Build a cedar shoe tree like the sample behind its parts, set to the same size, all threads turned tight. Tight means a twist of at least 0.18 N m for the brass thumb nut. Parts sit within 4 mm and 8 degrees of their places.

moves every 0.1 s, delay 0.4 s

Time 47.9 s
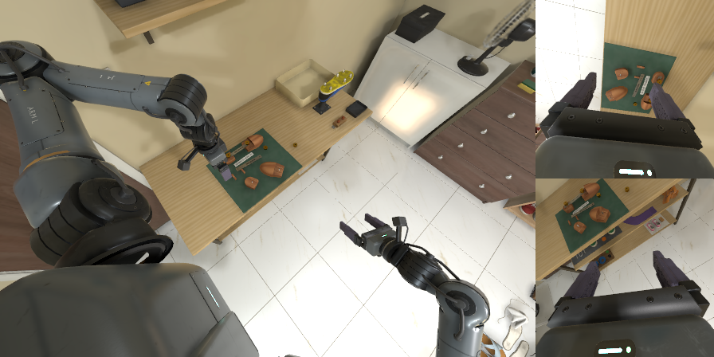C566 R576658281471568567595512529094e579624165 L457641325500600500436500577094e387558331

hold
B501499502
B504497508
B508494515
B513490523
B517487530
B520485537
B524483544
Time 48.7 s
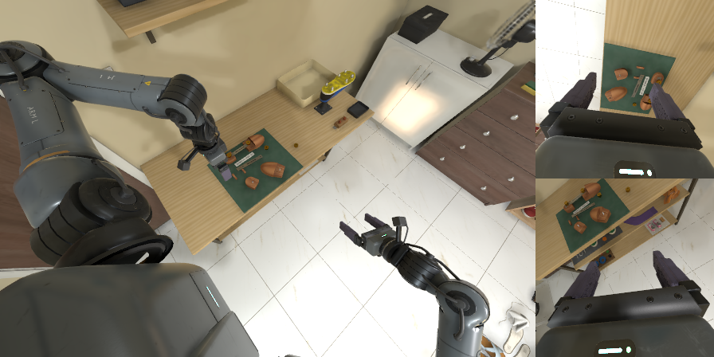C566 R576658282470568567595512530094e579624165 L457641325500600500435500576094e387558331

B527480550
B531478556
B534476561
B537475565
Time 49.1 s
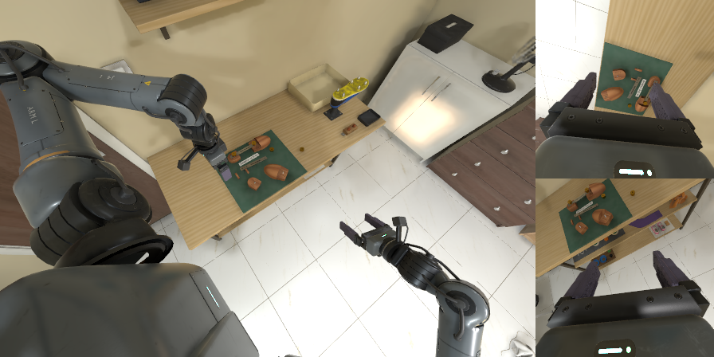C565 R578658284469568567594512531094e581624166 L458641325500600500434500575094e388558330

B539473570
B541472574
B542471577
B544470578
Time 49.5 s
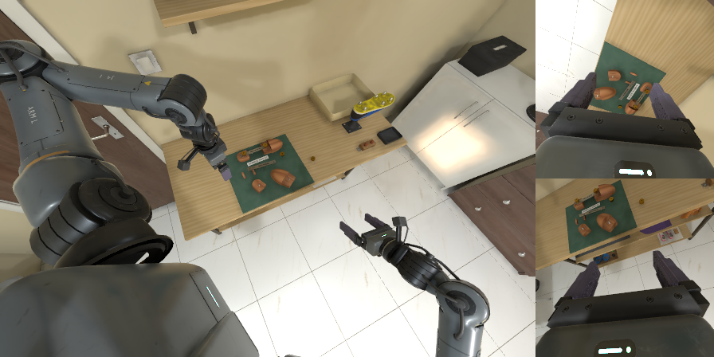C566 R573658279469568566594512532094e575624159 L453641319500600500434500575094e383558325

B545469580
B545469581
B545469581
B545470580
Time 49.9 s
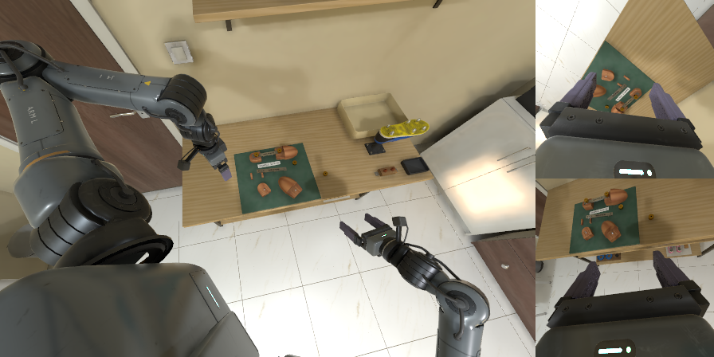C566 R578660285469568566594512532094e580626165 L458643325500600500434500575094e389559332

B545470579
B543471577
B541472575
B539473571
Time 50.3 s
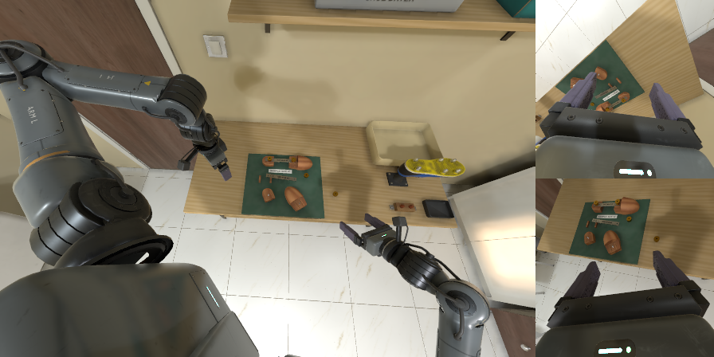C566 R576659284468568566594512533094e579625164 L456642323500600500433500574094e386558329

B538474567
B535475562
B532477557
B528480552
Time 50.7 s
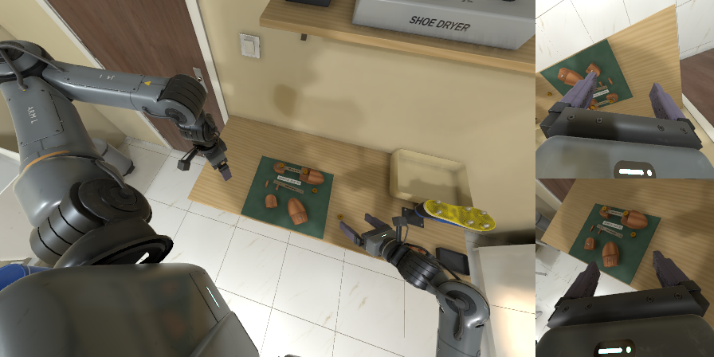C565 R576659285469568566594512532094e578625166 L455642324500600500433500575094e385559330

B525482546
B521484539
B517487532
B514490525
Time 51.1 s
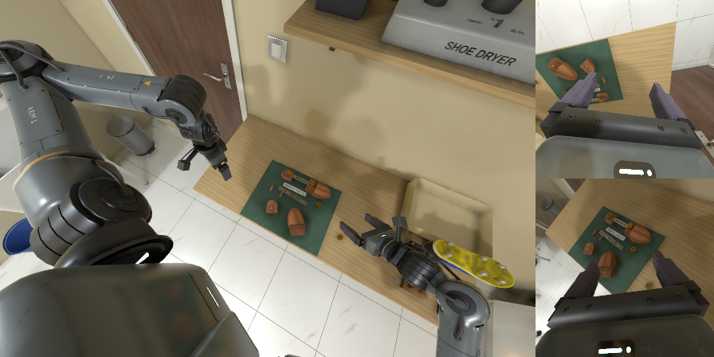C566 R573659282469568566594512531094e575625163 L453642322500600500434500575094e383559328

B510493518
B505496511
hold
hold
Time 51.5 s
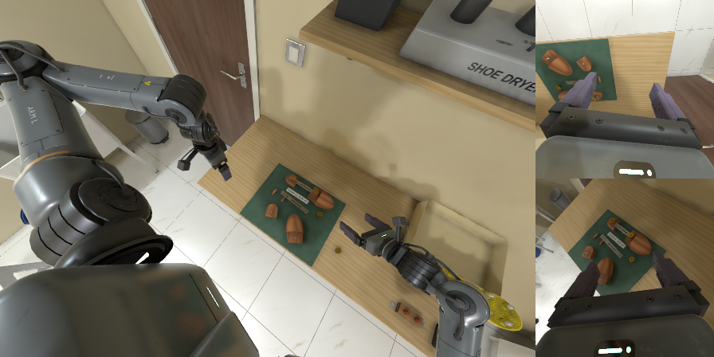C566 R577659286471568567595512529094e578625168 L458642329500600500436500577094e388559336

hold
hold
R500505499500502499484 L499510499500504500500
R500511498500505499500 L498522498501508500500e503502502
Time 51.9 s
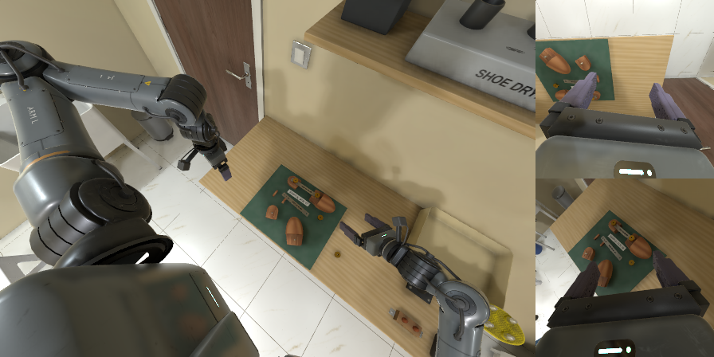C566 R571661282471568567595512529094e575627166 L453644325500600500436500577094e382561331

R499518496499507499500 L497537496501513500500
R500523496499510497500 L497548496502517500500
R500530495499513496500 L500554494503520500500
R499534494499515496500 L502556491503523500500
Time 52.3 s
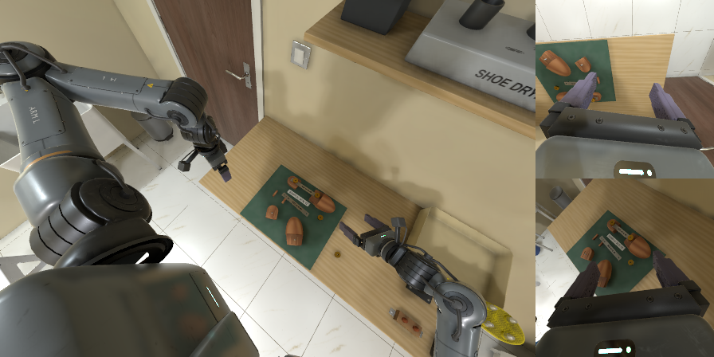C566 R572663282473568568596511527094e574628165 L453648325500600500439500579094e382561332

R500535493498516497500 L509555488505527501500
R500535493498515497500 L517552485507530502500e515568494
R501531493499513496500 L527545479508532502500e527566493
R500525494499511497500 L534537478509532503500e539557497
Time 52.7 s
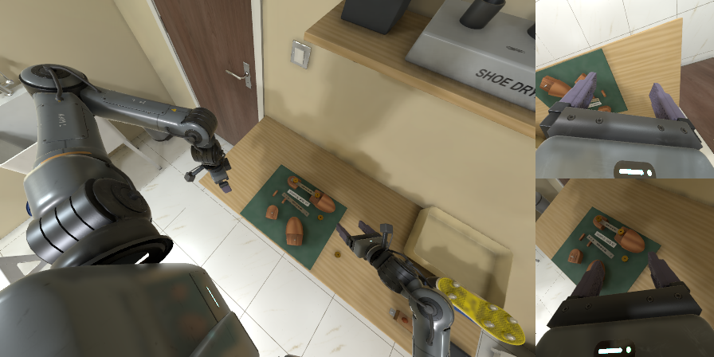C566 R571674280487570570599507510078e569632159 L452669323500600503463497593094e384572333

R500517496499508498500 L533525481509527503500e544543500
R501511498499505499500 L529513485508521503500e544527504
R500508499499504499500 L525510485506517503500e550513510
R500507499499503499500 L525509485506516503500e559501516
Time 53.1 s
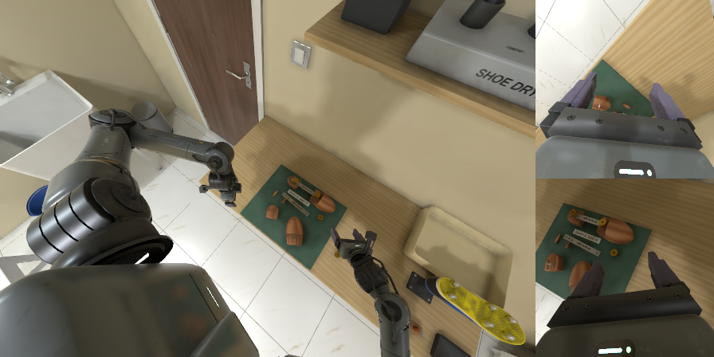C566 R576687279507572569599503488078e563636156 L466689319501599513510487599094e397598336

R500505499500502500500 L523508487505515504500e566492517
R500502499 L520506489505514504500e569485513
R500502500500501499500 L519505489505513504500e568486506
R500502500 L519506489505513504500e566487498
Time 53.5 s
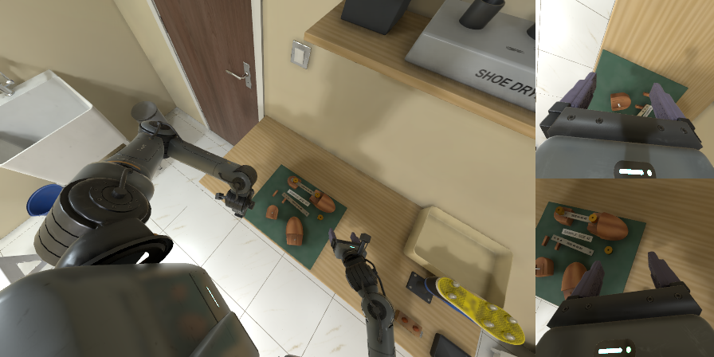C566 R572694276513573567598501481078e555641152 L474698308502597524541477589094e412614333

R500501499500501500500 L524507486506515506500e575488488
L531508482508519508500e586488474
L536509479509521508500e585489461
L539510477510523510500e578491450
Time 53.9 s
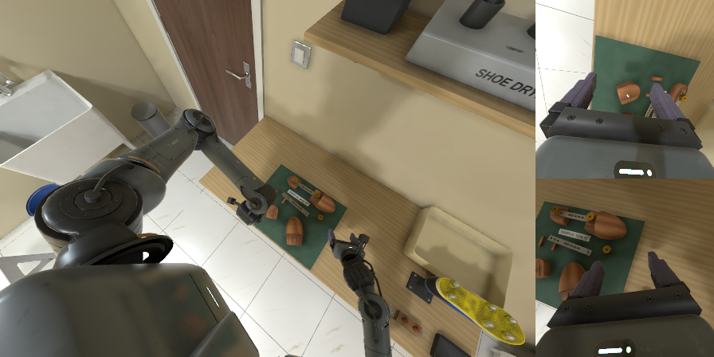C566 R571695276514573566598500479078e554641151 L483701303503595531560473575094e442609339

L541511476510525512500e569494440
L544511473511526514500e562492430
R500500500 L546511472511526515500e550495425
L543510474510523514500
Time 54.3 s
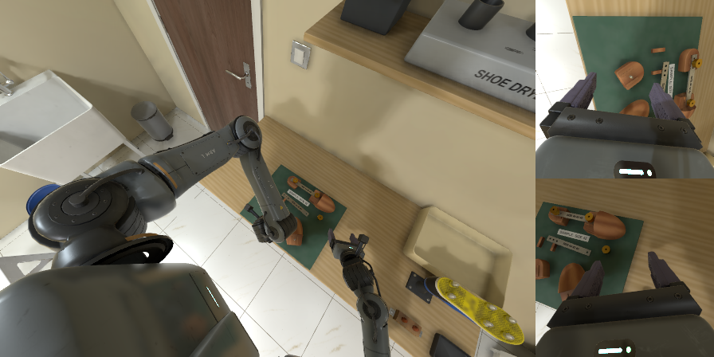C566 R572695275515573566598500478078e554641151 L497705295503590543582473551094e477604328

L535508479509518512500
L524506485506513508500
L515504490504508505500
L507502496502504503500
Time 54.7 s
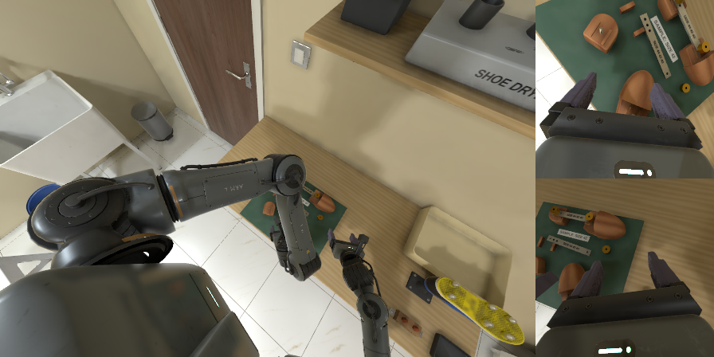C566 R572695275515573566598500478078e554641151 L517710284504583556599488511094e504601299

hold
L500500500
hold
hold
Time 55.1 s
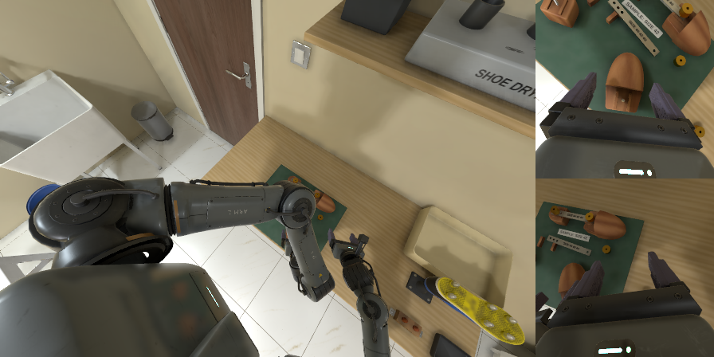C566 R572695276515573566598500478078e554641151 L527712278504578563600500493094e509605281

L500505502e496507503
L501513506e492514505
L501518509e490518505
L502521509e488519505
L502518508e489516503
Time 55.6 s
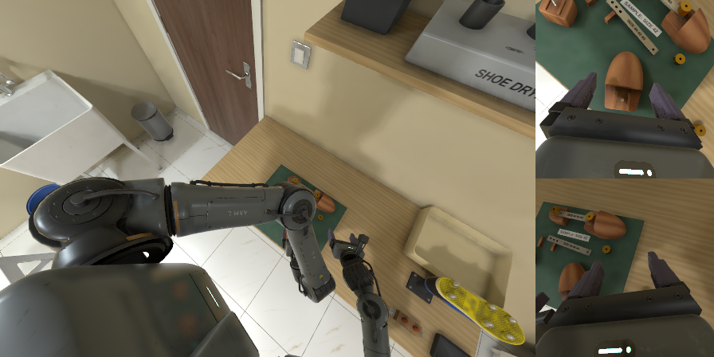C566 R572695275515573566598500478078e554641151 L527712278505578562600500492094e509605280

L501512506e492511503
L500507503
hold
L500500500
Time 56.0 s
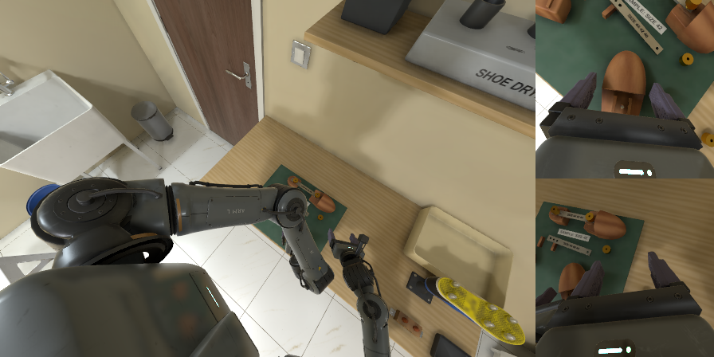C566 R572695275515573566598500478078e554641151 L528719281504578562600500493094e505612282

R500500500
L500500500500501500460
L500500500500501500460
L500500500500500500460
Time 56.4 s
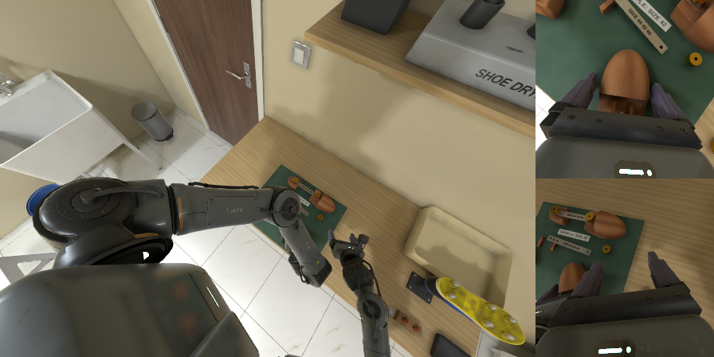C566 R572695276515573566598500478078e554641151 L528723283504578562600500493094e502615283

hold
L500500500500500500460
L500500500500500500490
L500500500500500500490
L500495499499503501490
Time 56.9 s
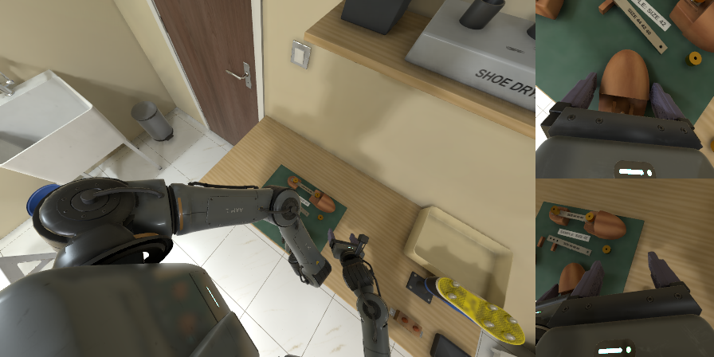C566 R572695276515573566598500478078e554641151 L528723283505578562600500492086e502615283

L501488499497507503500e498493519
L504488499493515506500e497488530
L506493498489523509500
L507498496488529510500e492482540
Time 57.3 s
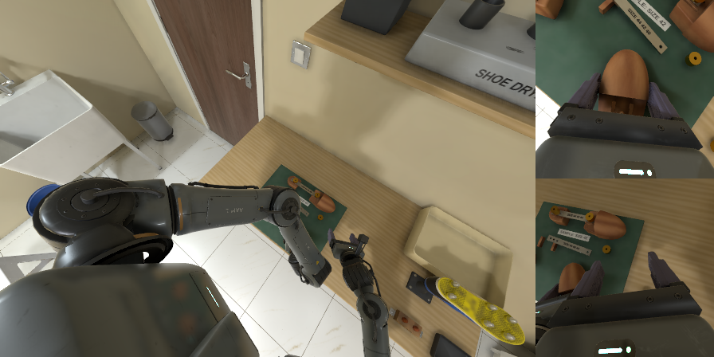C566 R572695275515573566598500478078e554641151 L528723283505578562600500491081e502615283

L507501494487533509500e481491545
L507501494488535506500e475493546
L508501495489536503500e473493542
L508501494490536501500e473492537
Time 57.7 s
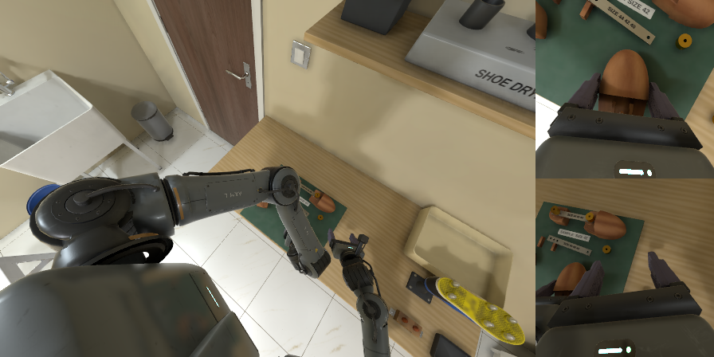C566 R572695276515573566598500478078e554641151 L530719282512586549593508464081e502609295

L508500494491536499500e472494533
L507500494492536497500e468500530
L507500494493537494500e465505526
L507500494494536491500e467505521
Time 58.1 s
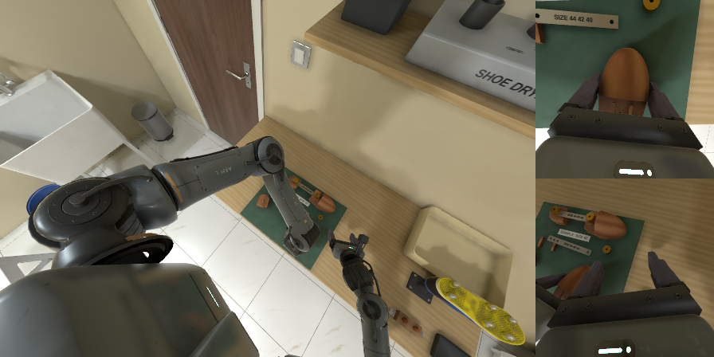C566 R572695276515573566598500478078e554641151 L533720279524594524560505420081e492606313

L507500495496535489500e471505516
L507500495497534487500e476506511
L507500495497533485500e478508508
L506501496498529485500e482510504
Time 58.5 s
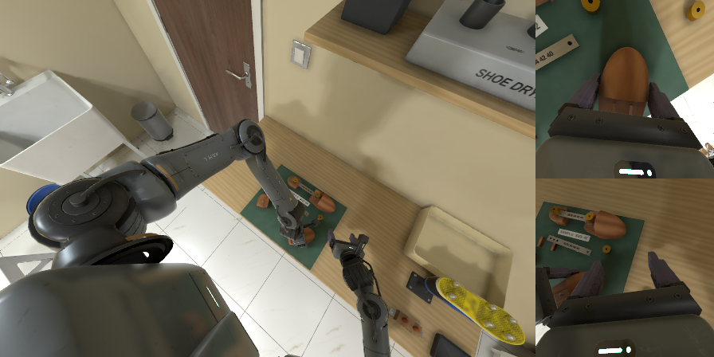C566 R571695275515573566598500478078e554641151 L536719277536593497508494401081e479605326

L504504496499523486500e485513500
L503508497500516490500e490513497
L501511499500508494500e497510495
L501508500500503498500e500506496
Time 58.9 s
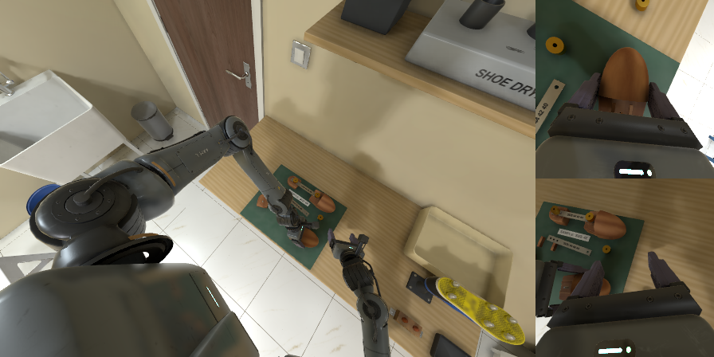C566 R571695276515573566598500478078e554641151 L540719274547583470453495412081e467608332

L500503500500501500500e500502498
hold
hold
R500500500500500500466 L500501500500500500513
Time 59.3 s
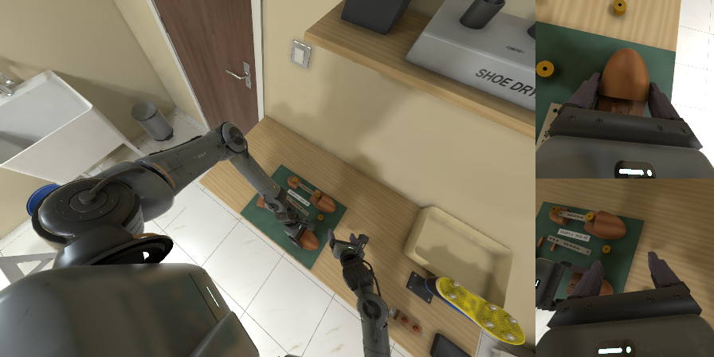C566 R576693278516573566597500477078e558639154 L545720276549578461438500421081e470610334

R500500500
hold
hold
hold
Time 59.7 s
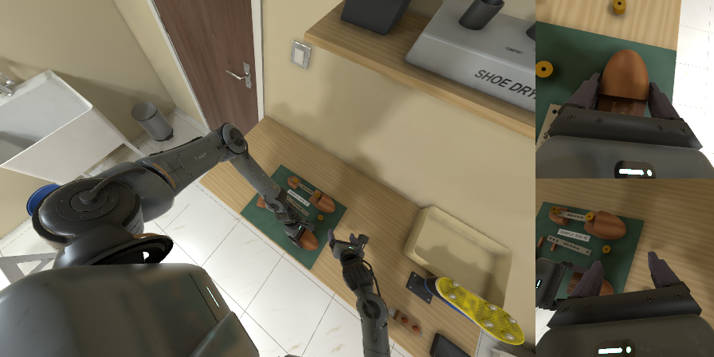C566 R572696276515573566598500478078e554641151 L540723273549578462439500421081e464613330

hold
hold
hold
L500499500
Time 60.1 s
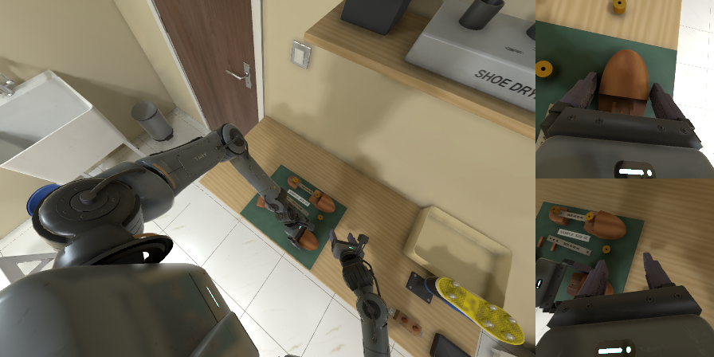C566 R572696276515573566598500478055e554641151 L541723273549578462439500421094e464613330

R500502498498497500500 L499493501
R500505496495494501500 L498484502
R501508494492490501500 L490478510500498500500
R501512491489485501500e514495516 L479477520500495500500
R501516488486482501500 L467484529500492500500
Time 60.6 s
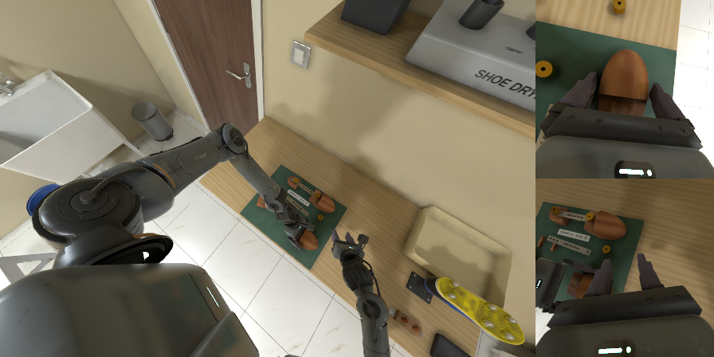C566 R571696275514574566598500479044e554641151 L540723273549578462439500421094e464613330

R500517486484480500500 L461492535500491500500e451490517
R502517485483479499500 L458498537500491501500e447493512
R503517484483479497500 L458499537500490501500
R504517484483479496500 L458499538500490500500
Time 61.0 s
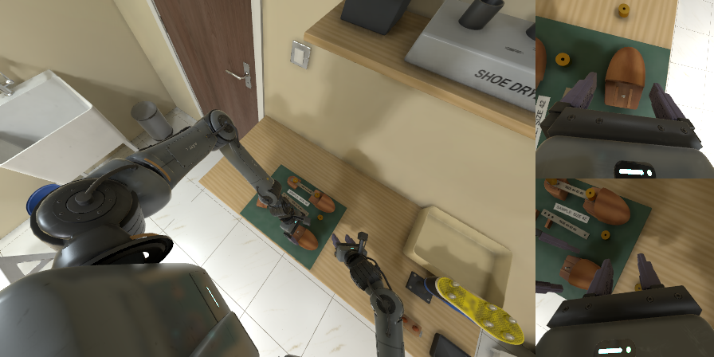C566 R572700272502582557600499497044e559639155 L534714280551578465443500418094e457607336

R505517484483479494500 L457499538500490501500
R505515485485480493500 L459499537500490501500e455488500
R505514486486481493500 L460499536500491500500e456490496
R504512488488484493500e507489522 L464499530500492500500
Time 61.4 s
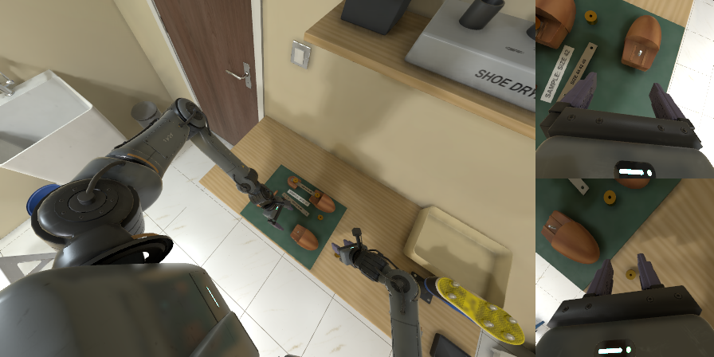C566 R573708265491594533596499529044e567635167 L515712296555579473456500410094e435602342

R503510492492487494500e509487517 L471499526501493501500
R505507493494491496500e507490511 L481499518501495500500
R503504495496495497500e504494507 L488500511500497500500
R500502498498497498500e502497504 L493500505
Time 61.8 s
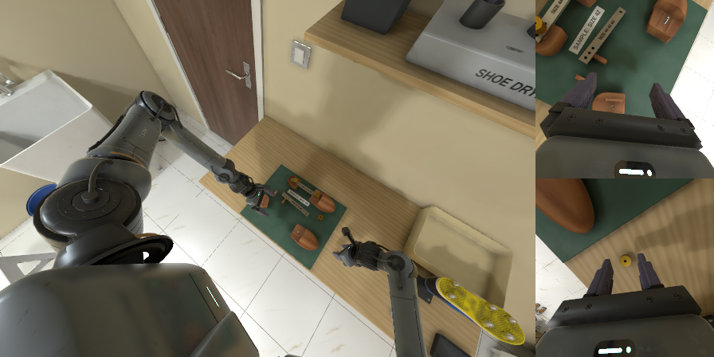C566 R575714258494599508582500557044e571631180 L497711312558579481470500405094e415597342

R500500500 L498500502
hold
hold
R499507500 L504507499500500500496
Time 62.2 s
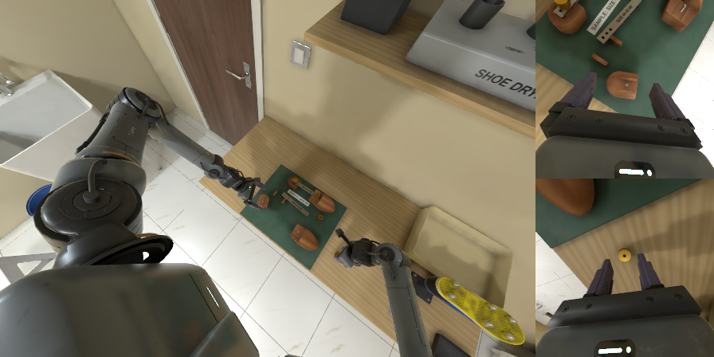C566 R576717256500600500575500566044e574626185 L489711320559580486476500403094e407593341

R499513500 L507515498
R500516500 L509519497
R500517500 L508519498
R500514500 L506515499
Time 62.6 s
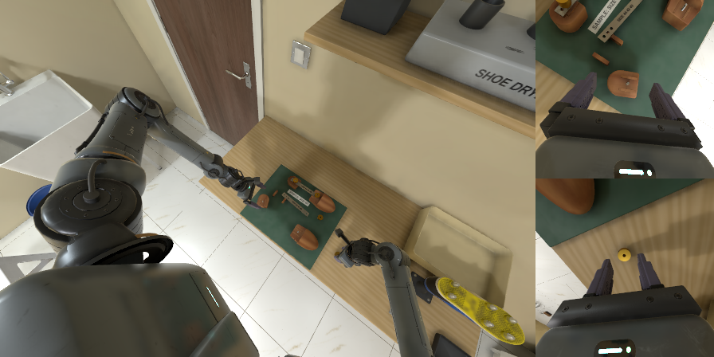C566 R577717256501600500574500567044e574626186 L489712320559580486476500403094e406593341

R500508500 L504510499
R500504501 L502505500
hold
R499500500
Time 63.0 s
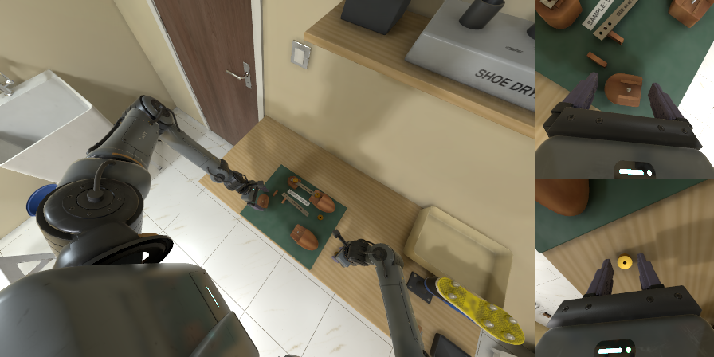C566 R576725256500600500574500567044e572628187 L492720319559580486476500403090e412599341

hold
R500500500500500500460 L500501499500500500460
R500500500500500500460 L500500500500500500460
R500500500500500500460 L500500500500500500460
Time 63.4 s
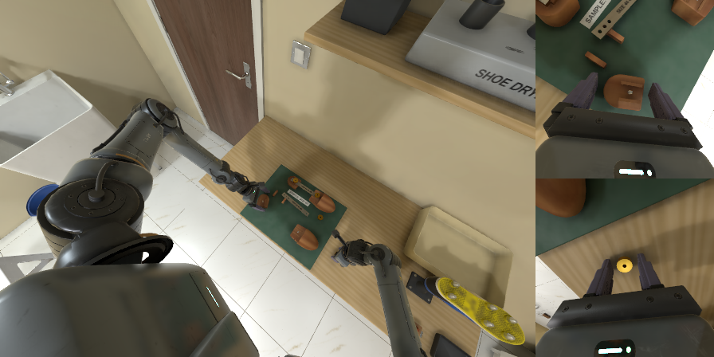C566 R576726256500600500574500567044e571628188 L493722319559580486476500403090e415601340

hold
R500500500500500500467
L500500500500500500460
L500500500500500500460
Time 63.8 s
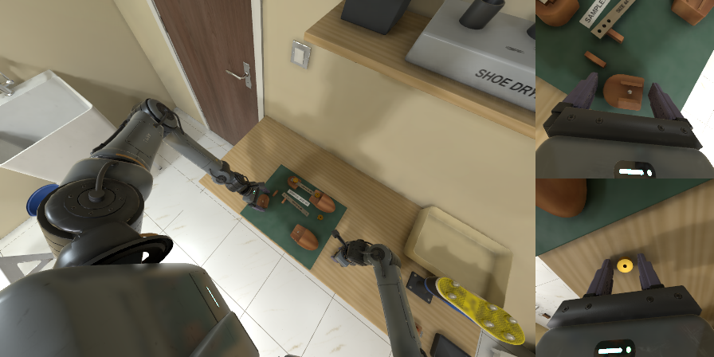C566 R576726256500600500574500567040e571628188 L493722319559580486476500403090e415601340

L500500500500500500490
R500499500 L500499500500499500490
R500494500 L502493498500496500490
R498488501500499500500 L504488496500491500500
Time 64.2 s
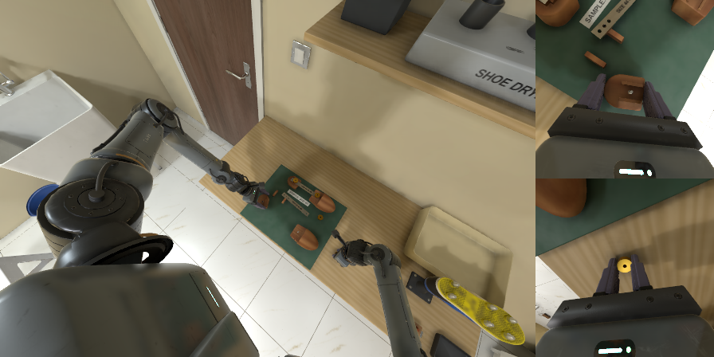C566 R576726256500600500574500567024e571628188 L493722319559580486476500403065e415601340

R492482504500495500500 L508489493500483500500
R485479507500491500500 L511492489500476500500
R476481511500486500500e507489512 L512496486500471500500
R468484514500482501500e508484520 L512499486500469500500
R465485516499480501500e506483524 L511500487500469500500
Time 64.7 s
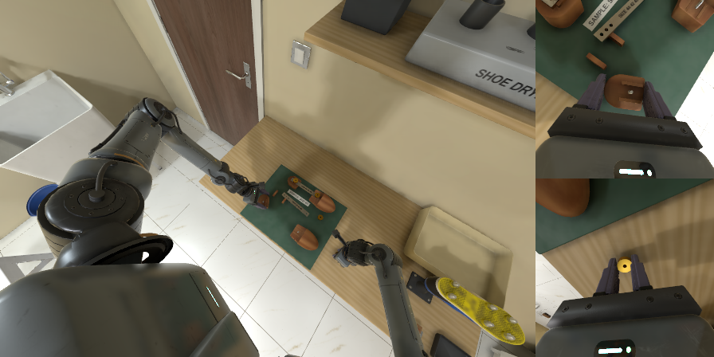C566 R576724256500600500574500567024e572627187 L494719318560580490483500401065e413600340

R465486515499480500500e503483526 L511500487501469500500
R468488513500482500500e502482526 L510501486501470500500
R473490511500484500500e502481525 L509503486500473500500
R478492510500487500500e501484522 L508505489500476500500
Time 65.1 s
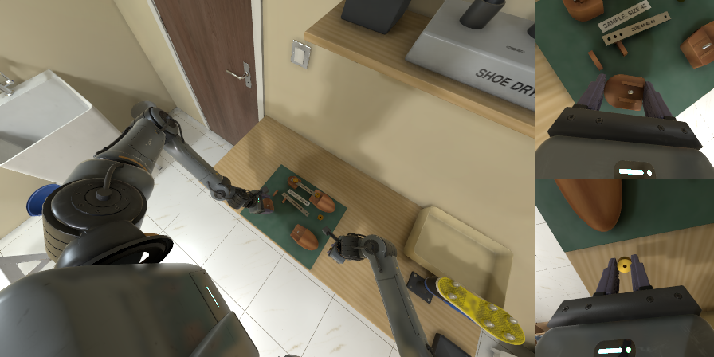C566 R570713263500600501560499580024e579621194 L504715315558580514524500403065e420605342

R483494509500491501500e499487518 L506507492501480500500
R489496505500494501500e499490512 L503509494501488500500
R494497502500496500500e500493508 L502509496500494500500
R496498502e500496504 L500505499
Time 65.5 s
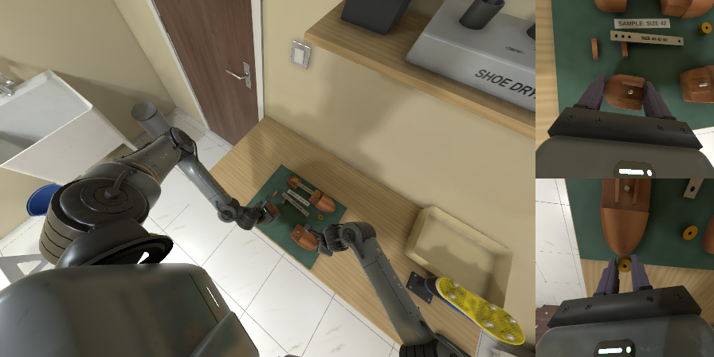C566 R550710267501600500531500595024e576614205 L504718306544580541568500427065e426624329

hold
hold
hold
hold
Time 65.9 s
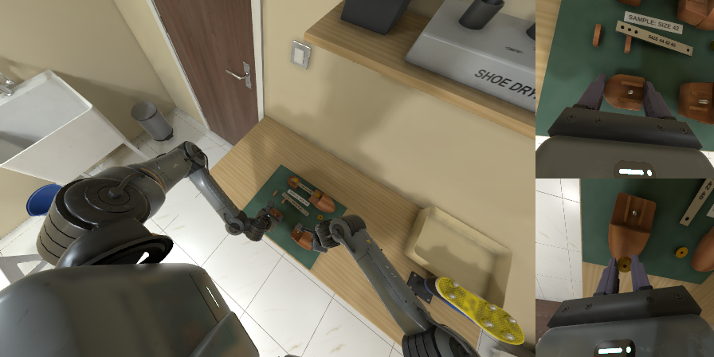C566 R546708269500600500523500597024e576611209 L505721303537580548580500440065e430629325

L501499502
R500500500 L501499502500501500500
L500500501
L500501501
hold
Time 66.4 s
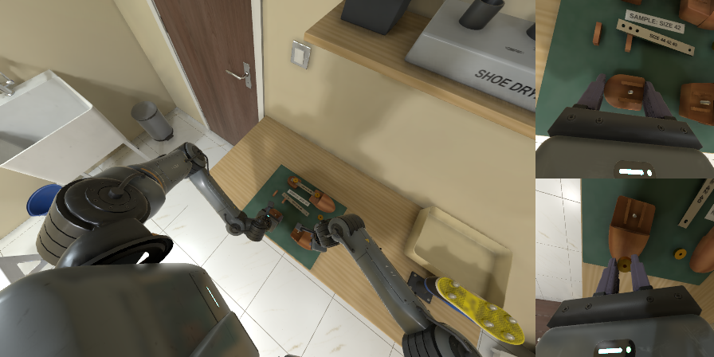C566 R546708270500600500523500597024e576610209 L505722303536580548580500440065e430629324

L500500500
hold
L500500500500500500521
L500500500
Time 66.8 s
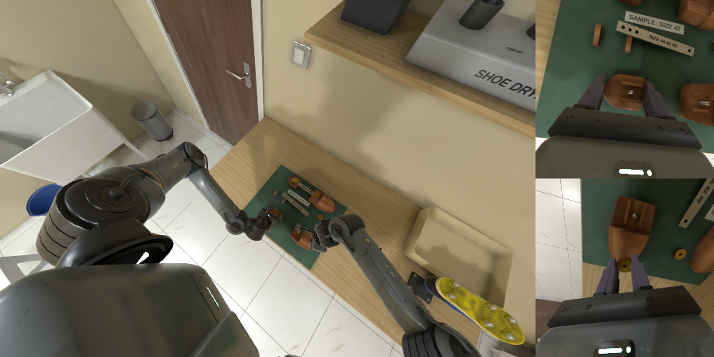C566 R546708269500600500523500597024e576610209 L505722304537580548579500439065e429629325

R500500500
hold
hold
hold
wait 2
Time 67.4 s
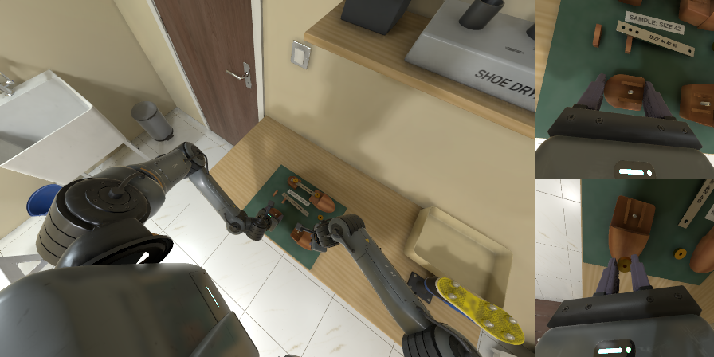C566 R546708270500600500523500597024e576610209 L505722304537580548579500439065e429629325

L500499500500501500500
L503492501500505500500
L506486503500510500500
L512486507500518500500
L517490509500527500500
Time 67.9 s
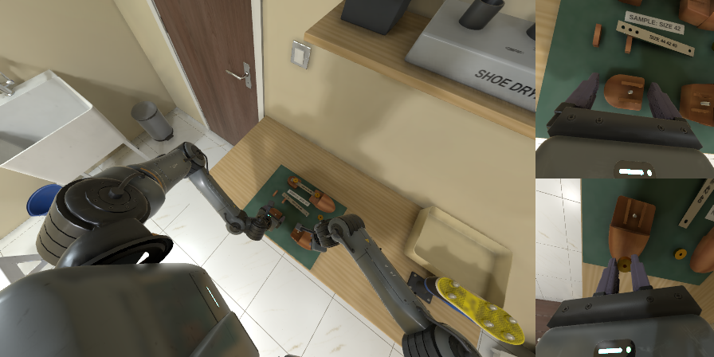C566 R546708269500600500523500597024e576610209 L505721304537580548579500439086e429629325

L520494510500533500500
L520497510500535500500
L520498509499536501500
L519498509499536501500
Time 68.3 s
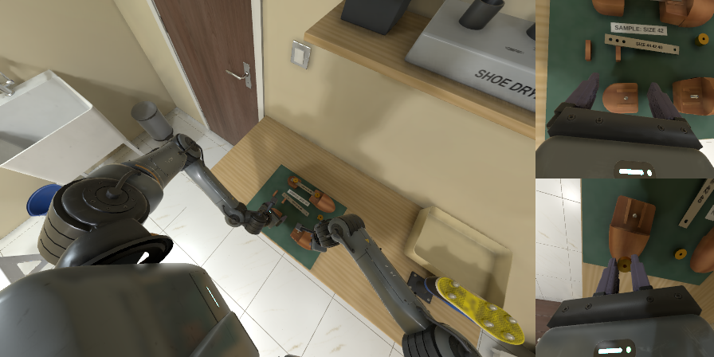C566 R546708269500600500523500597024e576610209 L509717306546580539564500423086e426624329

L518498510499536500500e515479514
L517498509500536501500
L517497509500535501500
L516498509499533500500
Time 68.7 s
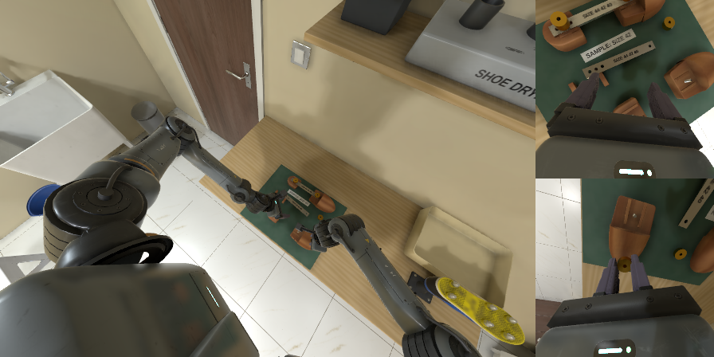C566 R550706272500600500524500597024e580608211 L524713313559580509514500401086e430611340

L513499508500529500500
L510498506500523500500
L507499504500516501500
L504499502500509501500
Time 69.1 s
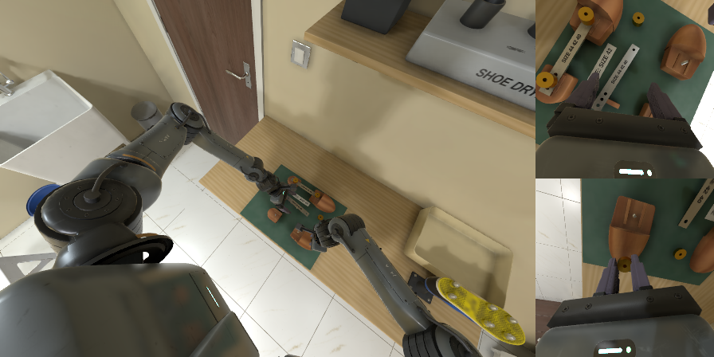C566 R546708269500600500523500597024e576610209 L526714314555580478462500407086e433605341

L502499500500504500500
hold
hold
L500500500
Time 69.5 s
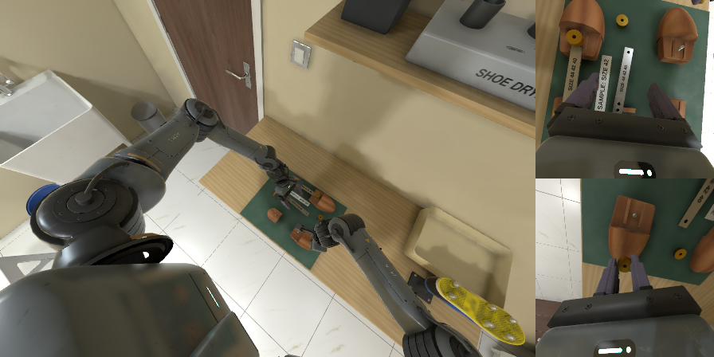C566 R546708270500600500523500597024e576610209 L530713317545581462435500424086e444602342

L500502500500500500460
L502508498500500500460
L505515495500500500460
L507519494500500500463
L506519494
